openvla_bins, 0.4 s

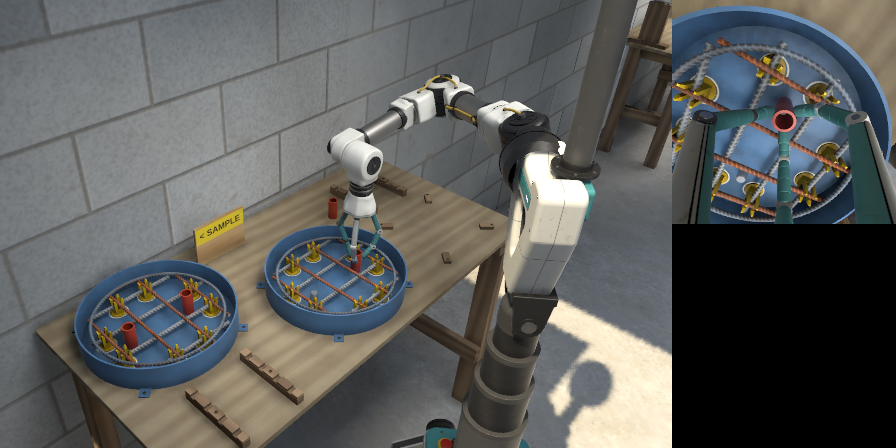R 54 85 1652, -4 82 57, 74 41 -54, 23, tips 0 -19 199, 17 9 199, -14 8 199. Base. Camera 1073, 4 -82 -57

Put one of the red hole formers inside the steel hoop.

128 128 128 128 128 128 32 128 117 131 143 136 133 115 134 133 128 128 128
